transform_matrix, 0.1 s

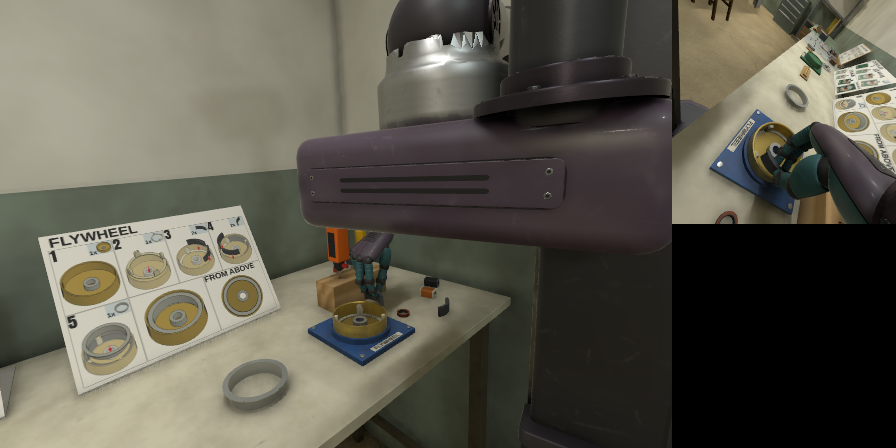R 278 -200 84, 0 0 -100, 22 98 0, 3, tips 15 38 124, 23 57 125, 6 55 125, -11 42 56, -22 42 51. Base. Camera -73 384 374, 60 -78 -20, -80 -60 -7
matrix: -0.976 0.217 0.001 0.278 0.217 0.976 0.003 -0.200 -0.001 0.003 -1.000 0.084; gripper: 0.003; thumb: 0.015 0.038 0.124; index: 0.023 0.057 0.125; middle: 0.006 0.055 0.125; ring: -0.011 0.042 0.056; little: -0.022 0.042 0.051
base: 0.000 0.000 0.000

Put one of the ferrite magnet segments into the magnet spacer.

matrix: -0.976 0.217 -0.001 0.278 0.217 0.976 0.001 -0.200 0.001 0.001 -1.000 0.084; gripper: 0.000; thumb: 0.015 0.049 0.120; index: 0.022 0.051 0.123; middle: 0.006 0.050 0.123; ring: -0.011 0.043 0.056
